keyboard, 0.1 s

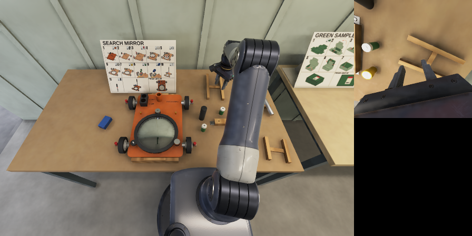R 253 624 636, -1 100 -1, -58 0 81, 45. Base. Head 0 57. Camera 716, 0 84 54, 100 0 0

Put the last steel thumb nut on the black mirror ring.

> d28 f4 s1 q4 z4
